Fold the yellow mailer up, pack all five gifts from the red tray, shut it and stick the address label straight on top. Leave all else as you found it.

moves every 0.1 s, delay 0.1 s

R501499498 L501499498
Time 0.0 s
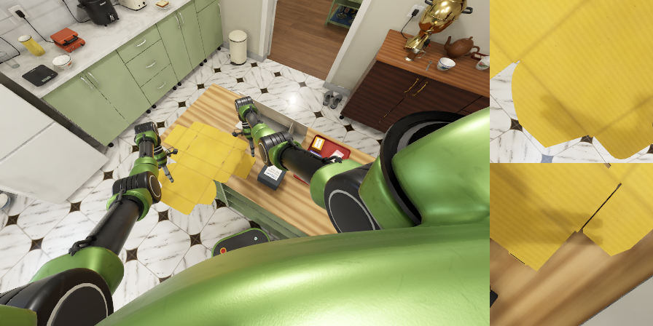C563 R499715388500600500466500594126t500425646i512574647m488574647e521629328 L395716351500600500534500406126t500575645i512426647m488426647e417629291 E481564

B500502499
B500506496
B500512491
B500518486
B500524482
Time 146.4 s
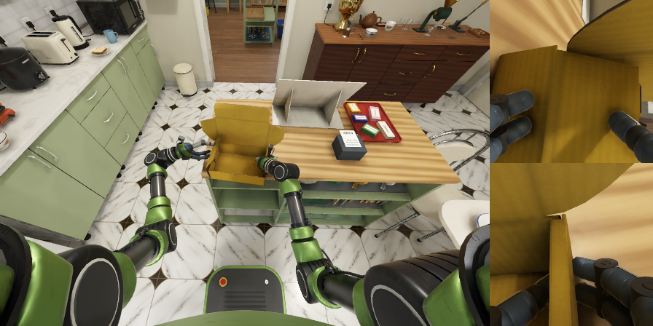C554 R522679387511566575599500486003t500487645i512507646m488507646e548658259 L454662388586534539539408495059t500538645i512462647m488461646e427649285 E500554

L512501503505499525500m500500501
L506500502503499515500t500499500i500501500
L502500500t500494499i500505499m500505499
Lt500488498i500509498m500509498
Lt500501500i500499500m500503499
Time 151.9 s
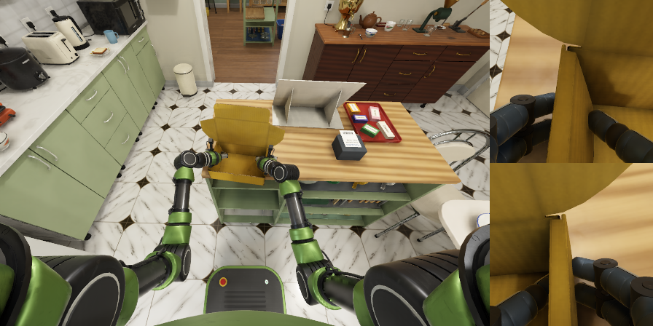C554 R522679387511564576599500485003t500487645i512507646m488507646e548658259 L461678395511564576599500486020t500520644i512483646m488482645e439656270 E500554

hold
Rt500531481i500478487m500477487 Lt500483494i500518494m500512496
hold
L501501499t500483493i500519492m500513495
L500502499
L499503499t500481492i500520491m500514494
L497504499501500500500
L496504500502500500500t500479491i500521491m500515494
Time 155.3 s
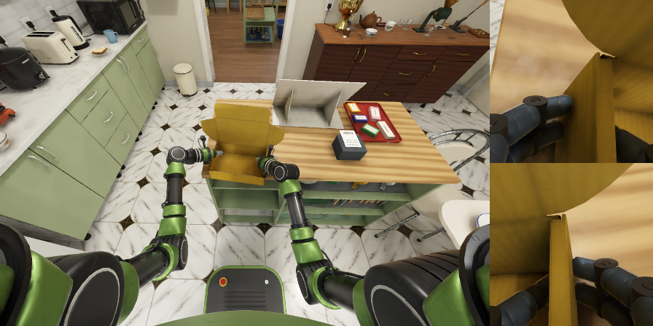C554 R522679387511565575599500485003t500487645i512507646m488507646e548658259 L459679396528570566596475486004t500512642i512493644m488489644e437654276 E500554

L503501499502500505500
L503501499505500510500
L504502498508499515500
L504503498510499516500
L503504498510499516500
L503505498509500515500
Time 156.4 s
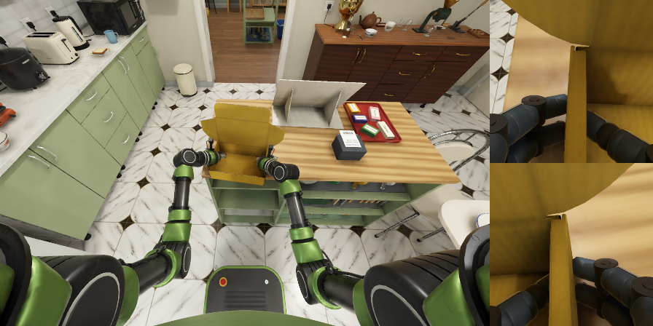C554 R522679388511565575599500485003t500487644i512507646m488507646e548658260 L459679396508565575598507483003t500512642i512491645m488492643e439655273 E500554

hold
L502510499505497503500
hold
hold
hold
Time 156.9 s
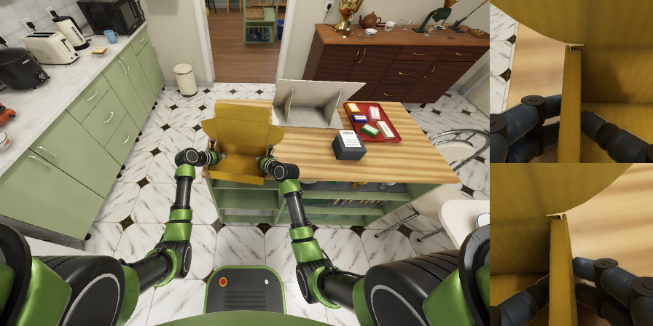C554 R522679388511565575599500485003t500487645i512507646m488507646e548658260 L459679396505566575598512483003t500512642i512491645m488493643e440655273 E500554

R501500499504500499500 L501502499502499501500
R500494499502500499500 L501495498500500500500
R499489499502498499500 L499490496500498500500
R498484500503496499500 L497485492502496500500
R495483502503493500500 L494483486502493500500
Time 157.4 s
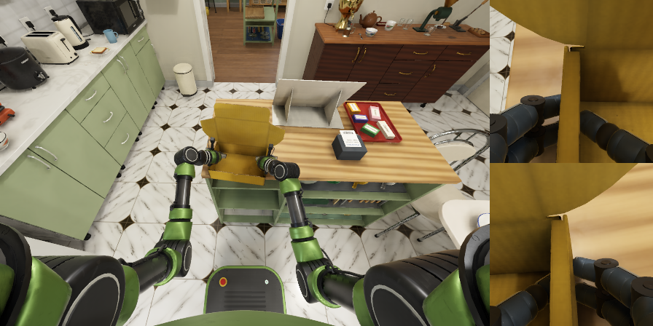C554 R522678387511566574599500486003t500488644i512508646m488507646e548658259 L459678395505568573598511483003t500512642i512491645m488492644e440655272 E500554

R494483503502491500500 L493483483502491500500
R493486504501491500500 L493486483501490501500
R494489504501492500500 L494490487500492501500
L496494491
R498496501 L498496495
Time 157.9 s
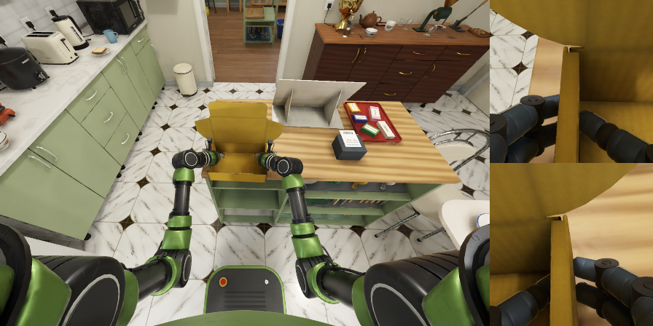C554 R519672388503565576600500497003t500488644i512508646m488508646e548657262 L456672390497566575599511494003t500512642i512490645m488492644e440657266 E500554

L499498497500499500500
hold
hold
hold
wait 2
L499500499500501501500
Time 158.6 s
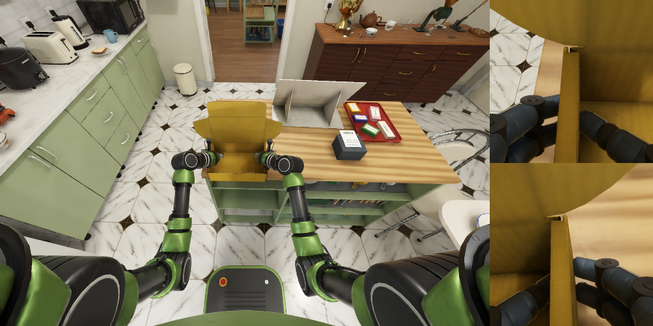C554 R519671389501564577600500499003t500488644i512508646m488508646e548657263 L455672389495566575599511497003t500512642i512490645m488492644e440657265 E500554

hold
hold
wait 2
B501494500
B503483500
L502499499 B505471500
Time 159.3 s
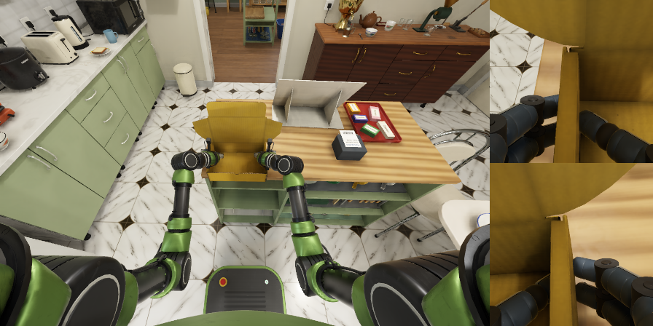C554 R519671389501564577600500499003t500488644i512508645m488508646e549657263 L456672389495566575599511496003t500512642i512490645m488492644e441657265 E500554

B506461500
B507452499
B509445499
B510440500
B510437500
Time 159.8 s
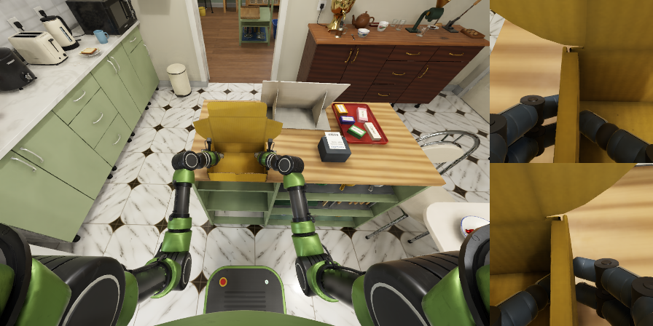C554 R519671389501564577600500499003t500488644i512508645m488508646e548657263 L456672389495566575599512496003t500512642i512490645m488492644e440657265 E500554

Lm500515491 B510437499
B510439499
B510442500
B509448500
B507456500
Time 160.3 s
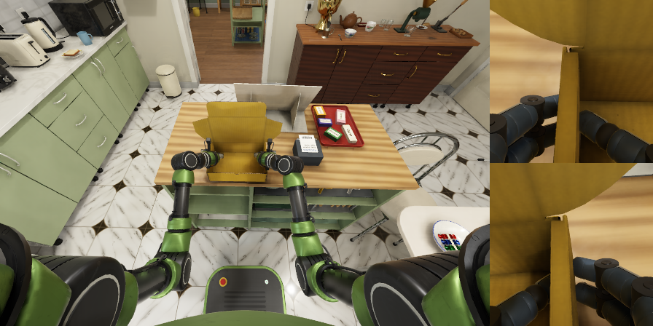C554 R518671389501564577600500499003t500488644i512508645m488508646e547657263 L455672389495566575599512496003t500512642i512490645m488492644e439657264 E500554

B505466499
B504476500
B502488500
hold
hold
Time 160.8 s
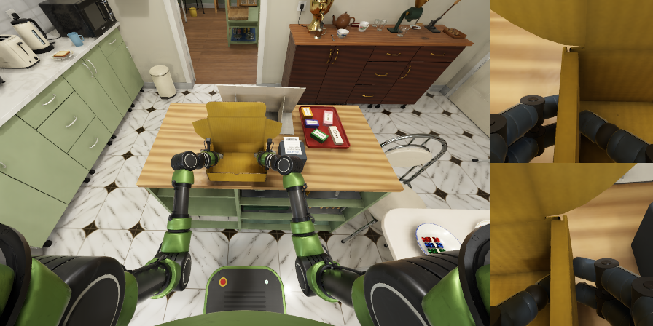C554 R518671389501564577600500499003t500488644i512508645m488508646e546657263 L454672389495566575599512496003t500512642i512490645m488492644e438657264 E500554

hold
Rt500529482m500476486
hold
hold
hold
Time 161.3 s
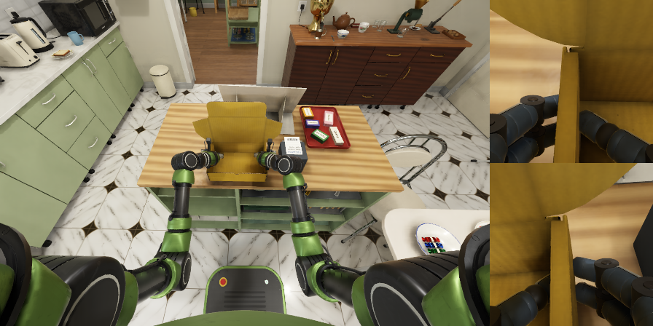C554 R519671389501564577600500499003t500488644i512508645m488508646e548657263 L455672389495566575599512496003t500512642i512490645m488492644e440657265 E500554

hold
R499500499 L499500499
R500505499 L500505499
R501511499 L500511499
R501515499 L501515499
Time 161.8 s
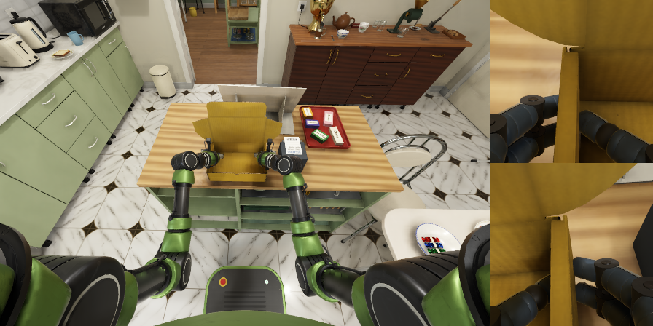C554 R519672389501564577600500499003t500488644i512508645m488508646e548657263 L455672389495566575599512496003t500512642i512490645m488492644e440657265 E500554

R500515499 L500515499
R500514499 L500514499
R500511499 L500511499
R500508499 L500507499
L500505498
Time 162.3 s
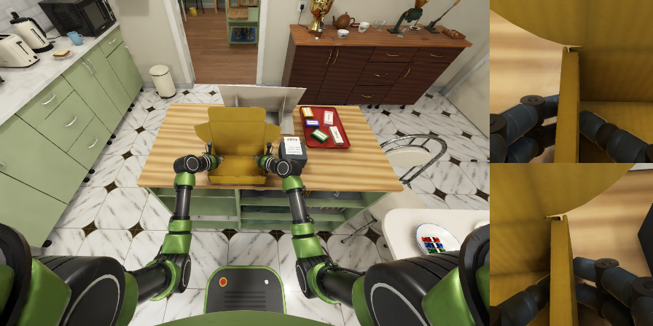C554 R519678389501564576600500499003t500488644i512508645m488508646e548657262 L455678389495566575599512496003t500512642i512490645m488492644e440657263 E500554

R500503499 L500504498
hold
hold
hold
hold
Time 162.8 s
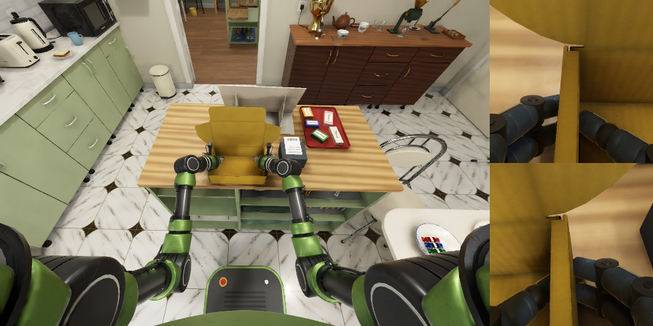C554 R518679389501566575600500499003t500488644i512508645m488508646e548657262 L455679389495567574599512496003t500512642i512490645m488492643e440657264 E500554

R500499499501500500500 L500499499500500500500
hold
R500499499501500500500
hold
R500499499500500500500 L500499499500500500500
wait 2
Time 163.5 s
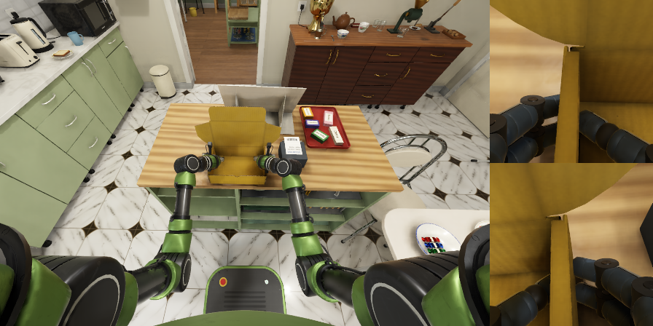C554 R518679389501567574600500499003t500488644i512508645m488508646e548657263 L455679389495568574599511496003t500512642i512490645m488492643e440657264 E500554

hold
Rt500521489i500483492m500482491 Lt500484492i500515493m500511494
Rt500506498i500495498m500494498 Lt500495498i500505498m500503498
Rt500499500i500501500m500501500 Lt500501500i500499500m500499500
Rt500498500i500502500m500502500 Lt500502500i500498500m500498500
Rt500497500i500503500m500503500 Lt500503500i500497500m500497500
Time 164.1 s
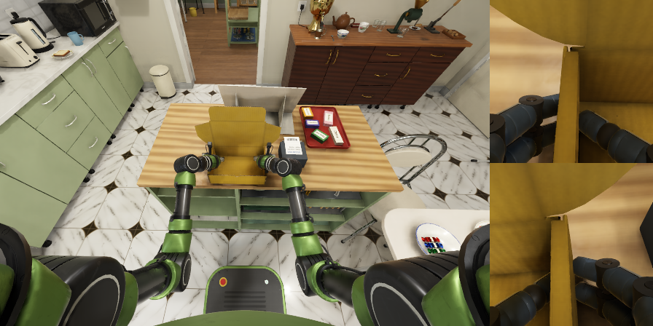C554 R519679389501567574600500499006t500486645i512509646m488508647e548657263 L455679389495568573599511497005t500513642i512489645m488491644e440657264 E500554

Rt500496500i500505500m500505500 Lt500504500i500495500m500495500
Rt500489500i500513500m500513500 Lt500510502i500490501m500491502
Lt500510503m500490502
R500500499t500495501 Lt500506502m500492502
Lt500502501m500495501
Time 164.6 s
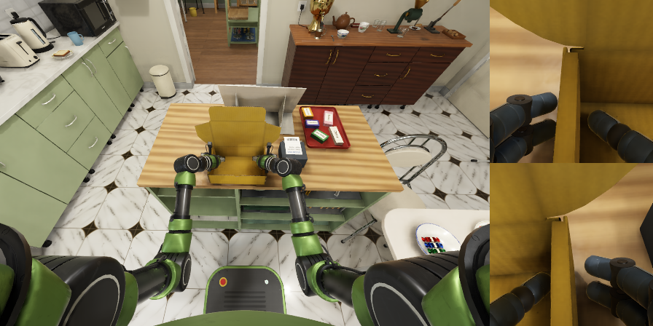C554 R519679389501567574600500499025t500477645i512519646m488519647e548657263 L455679389495568573599511496023t500522644i512481646m488483645e440657264 E500554

R500499499501500500500i500501501 L500497498501500500500t500500501m500497501
R500493497504500500500t500501500 L500488495502500500500
R500486495 L501474491i500499500
R500479492 L502458487
R500474491 L502445483
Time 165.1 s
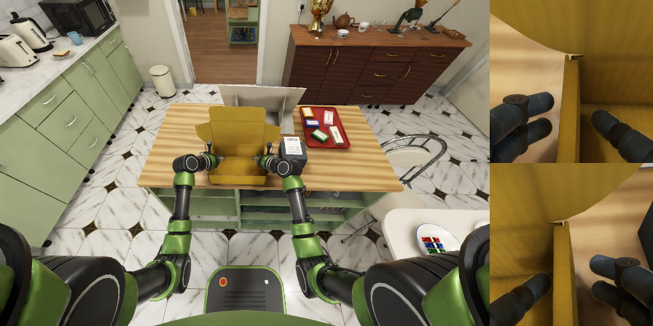C554 R519676388501565576600500499030t500476646i512523647m488523647e548657262 L455674387495567574599511496029t500524646i512478646m488478647e440657263 E500554

R500469490 L500441481
R500464489 L497445479
R499459487 L491458478500499500500
R499456486 L485472477500498499500
R501459485 L479481474500496498500
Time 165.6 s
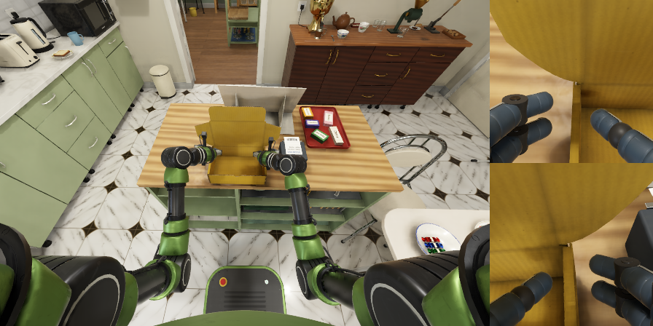C554 R518663384501564576600500499030t500476646i512523647m488523647e548657261 L454654380495566575599511497029t500524646i512477646m488478647e440657264 E500554

R503466484 L474486472499494497500
R507474483499501500500 L469488468499491497500
R511479482498501501500 L466489466498489496500
R515482481497502502500 L461491462498487495500
R518484479497503503500 L456491460497485494500
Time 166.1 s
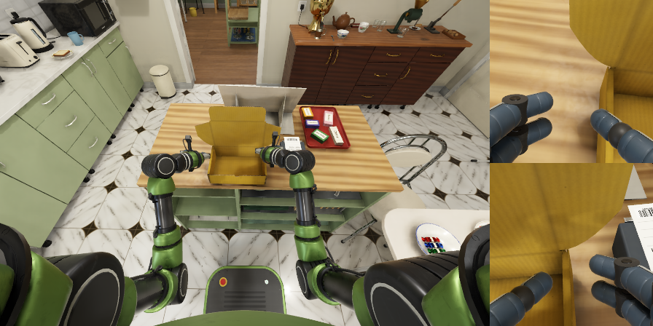C554 R520651378501565576600501498030t500476646i512523647m488523647e548657261 L444649369491567573600507505029t500524646i512477646m488478647e439658256 E500554

R522485476496504503500 L450492457497483493500
R525486473495504504500 L446493455497480492500
R528488471493505504500 L440494452496478491500
R531489469492505505500 L435494450496476491500
R535490467491506506500 L429495447496474490500
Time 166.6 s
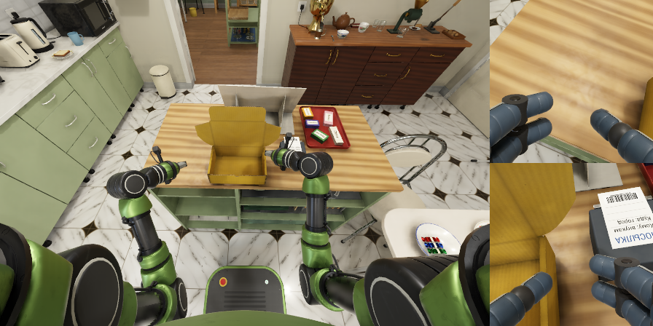C554 R530645368501570571600506493030t500476646i512523647m488523647e550658258 L421646351480572566595497532029t500524646i512477646m488478647e440659245 E500554

R538491465491507507500 L424496445495472489500
R541493462490508507500 L417496443495470488500
R544494461489508507500 L411497442495468488500
R547496459488508508500 L404498440494467487500
R546497460489508508500 L406498443494468488500
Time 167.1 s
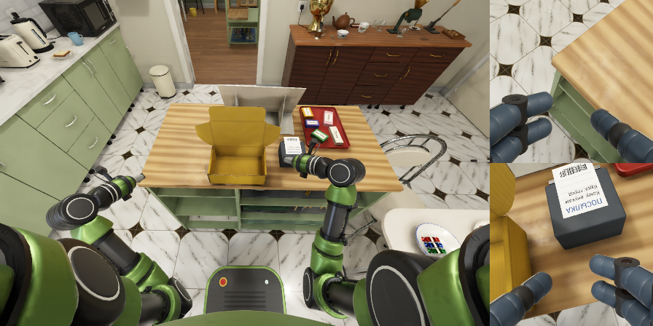C554 R546642354500579561597514482030t500476646i512523647m488523647e551658254 L389644328470580552574485566029t500524646i512477646m488478647e442659244 E500554

R533498471492506505500 L431499457496477492500
L461499475497487496500
R507500493
hold
hold
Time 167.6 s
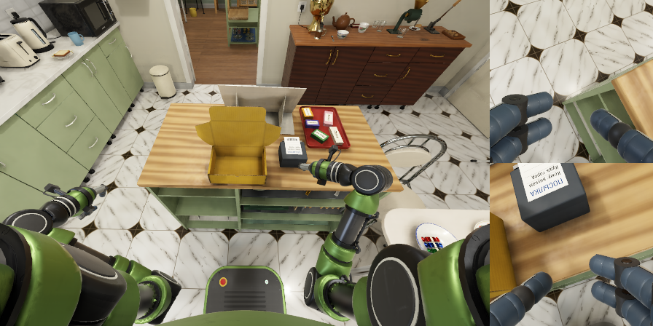C554 R556642345499584554595518475030t500476646i512523647m488523647e552658252 L368644315467585540554482582029t500524646i512477646m488477647e433658250 E500554

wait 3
L500499499
hold
hold
B501499500
B503494501
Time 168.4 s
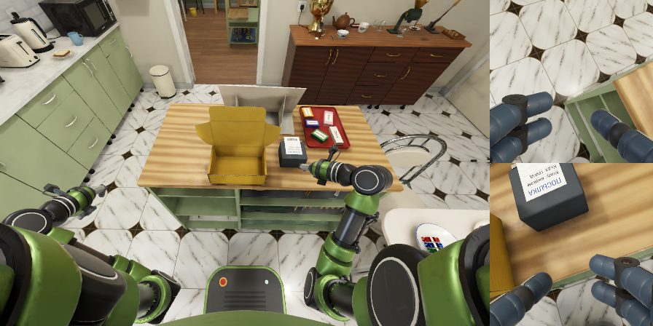C554 R557642345499584554595517474030t500476646i512523647m488523647e552658252 L367644315466585540554483582029t500524646i512477646m488477647e433658250 E500554

B508485501
B514475502
L505497501 B519465503
R505502502499500501500 B523457504
B527451505
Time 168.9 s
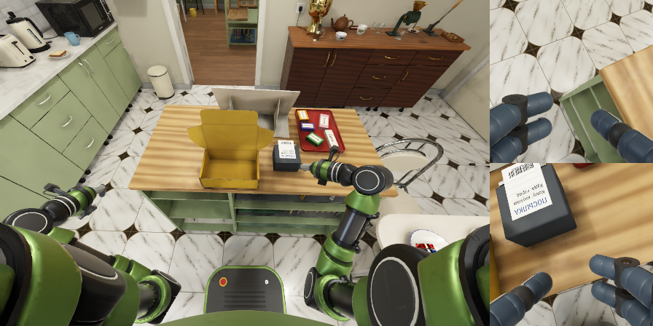C554 R558642345499584554595517474030t500476646i512523647m488523647e551659251 L368644315467585540554483582029t500524646i512477646m488477647e432658249 E500554

B530447505
B531445505
B531444505
R500499499 B530445505
B529448505
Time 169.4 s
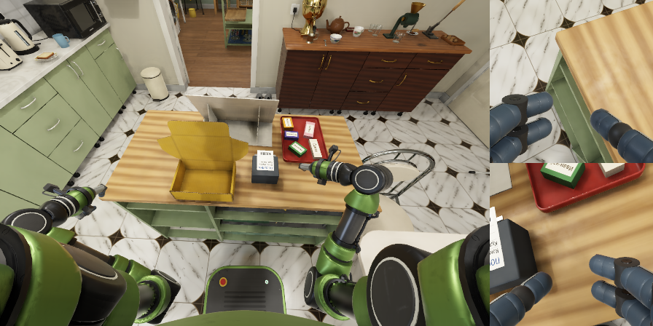C554 R557642345499585553595518474030t500476646i512523647m488523647e549658251 L367644315466586540554483582029t500524646i512477646m488477647e430658248 E500554

B526453505
B523459504
B518467503
B513476502
B508485501
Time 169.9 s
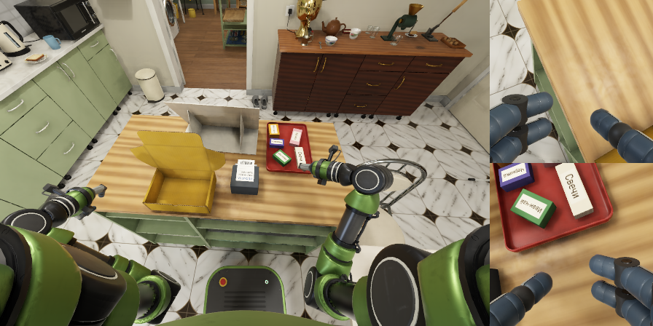C554 R556642344498585553595518474030t500476646i512523647m488523647e550658251 L367644315466585539554483583029t500524646i512477646m488477647e430658249 E500554

hold
hold
hold
hold
hold
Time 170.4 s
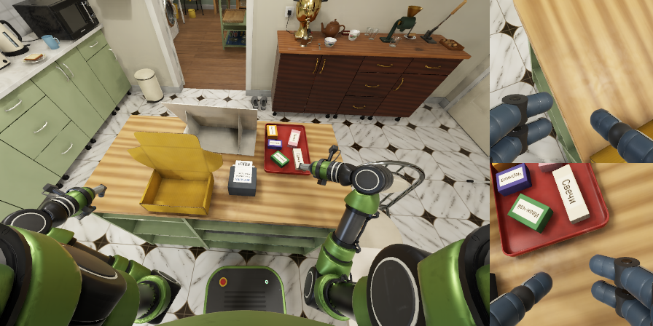C554 R557642344499585553595518474030t500476646i512523647m488523647e553658253 L367644315466585540554483582029t500524646i512477646m488477647e433658250 E500554

hold
hold
hold
hold
hold
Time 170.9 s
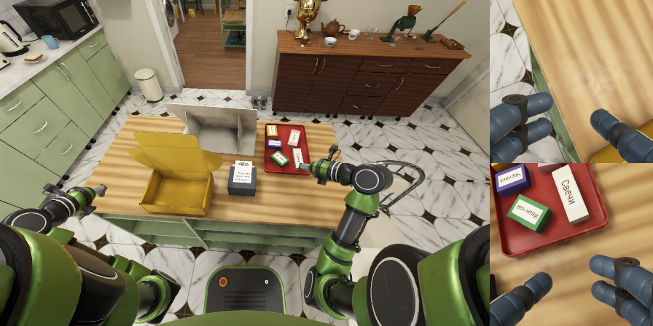C554 R556642345499585553595518474030t500476646i512523647m488523647e552658253 L367644315466585540554483582029t500524646i512477646m488477647e432658250 E500554

hold
R502503521499500499500t500499500i500501500m500501500
R503506543498501498500t500490500i500510500m500510500
R504508560497501497500t500482500i500518500m500518500
R504509567497501496500t500481500i500520500m500519500
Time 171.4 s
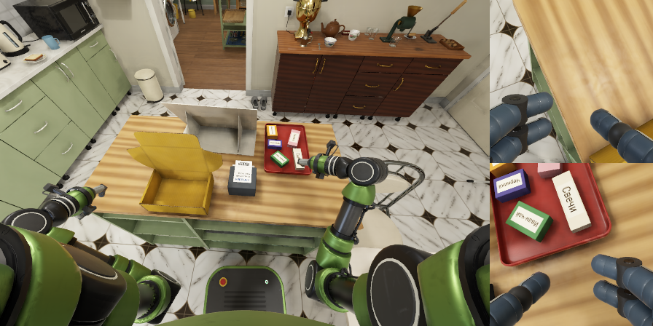C554 R557643353500585552595516474038t500472646i512527647m488527647e554658257 L367644315466585540554483582029t500524646i512477646m488477647e433658250 E500554

R504509568497501496500
R504509568497501496500
R504509568498501496500t500497500
R504509569498501496500
R504509569498502496500m500501500
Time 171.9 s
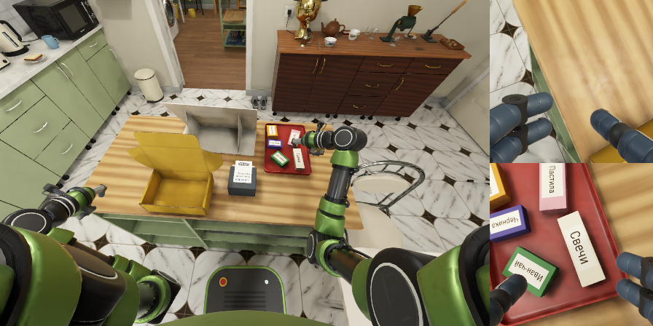C554 R559647377505588548595510472071t500456646i512544647m488543647e558653279 L367644315466585540554483582029t500524646i512477646m488477647e433658250 E500554

R504509569498502496500
R504509569497501497500
R504509569498501497500
R505509569498501496500
R505509565498501496500
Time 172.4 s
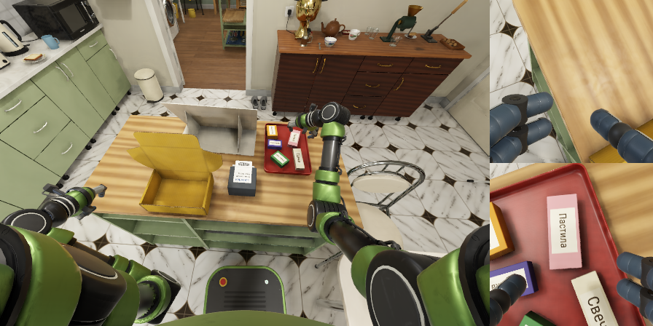C554 R560652408511590543595504470072t500455646i512544647m488544647e559642299 L367644315466585540554483582029t500524646i512477646m488477647e433658250 E500554

R503506546
R502502525
hold
hold
hold
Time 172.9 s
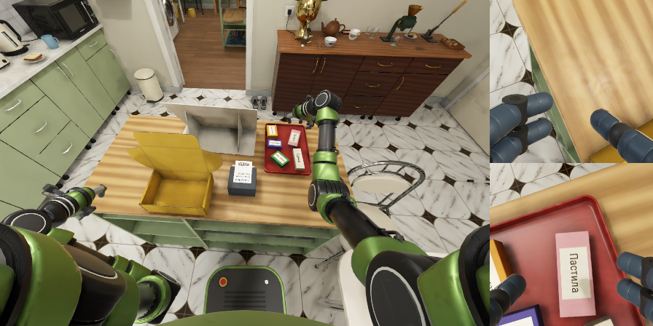C554 R561654423514590542595500469072t500455646i512544647m488544647e559631312 L367644315466585540554483582029t500524646i512477646m488477647e433658249 E500554

hold
hold
hold
R502521502490501503500
R504542504481501507500
R504553504480501507500
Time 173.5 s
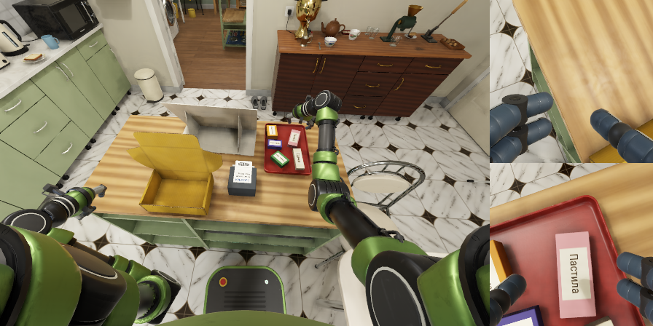C554 R561654423513590541595500469072t500455646i512544647m488544647e560630313 L367644315466585540554483582029t500524646i512477646m488477647e433658250 E500554

R503551502485501505500
R502543499
R501535498497500501500
R500527497
R500520498
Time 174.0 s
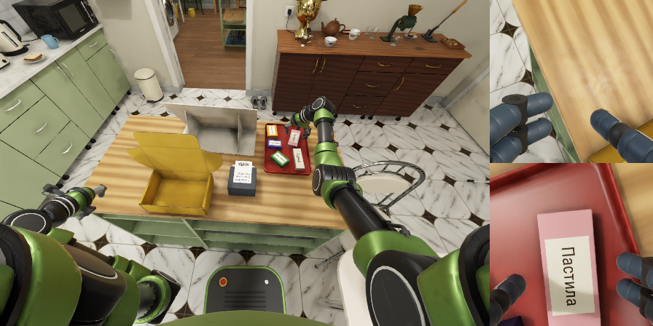C554 R562675424507597521595500468072t500455646i512544647m488544647e562621320 L367644315466585540554483582029t500524646i512477646m488477647e433658249 E500554

R500513499
hold
hold
hold
hold
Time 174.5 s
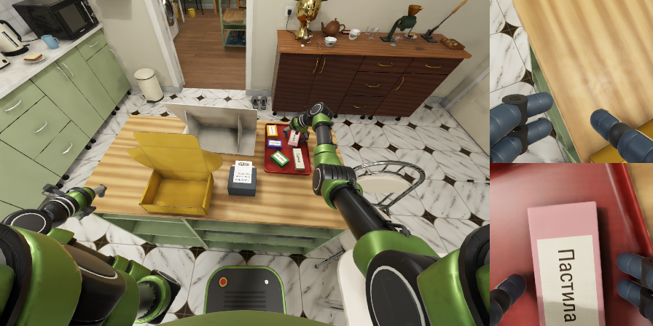C554 R562681424507597521595500468072t500455646i512544647m488544647e562621321 L367644315466585540554483582029t500524646i512477646m488477647e433658249 E500554

Rt500504500i500496500m500495500
hold
Rt500504500i500496500
Rt500505500i500495500m500495500
Rt500505500i500495500m500495500
Rt500505500i500495500m500495500
Rt500505500i500495500m500495500
